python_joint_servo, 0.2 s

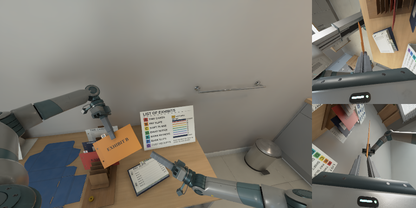R joints 54 20 -110 90 -127 -44 -129, 469 174 268, 9 96 27, -62 -16 77, 24. L joints 52 70 -58 92 126 -96 -39, 450 390 337, -38 -65 -66, 70 26 -66, 1. Torso joints 912. Base. Camera 138 34 853, 75 29 -59, 36 -93 0
right.servo_j([0.944, 0.356, -1.922, 1.574, -2.215, -0.763, -2.245])
right.gripper.move(0.024)
left.servo_j([0.911, 1.227, -1.008, 1.611, 2.196, -1.682, -0.677])
left.gripper.move(0.001)
torso.move(0.912)
base.move(0.000, 0.000, 0.000)

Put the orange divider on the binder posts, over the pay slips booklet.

right.servo_j([0.944, 0.336, -1.893, 1.595, -2.240, -0.762, -2.305])
left.servo_j([0.901, 1.190, -1.000, 1.559, 2.260, -1.696, -0.693])
left.gripper.move(0.000)
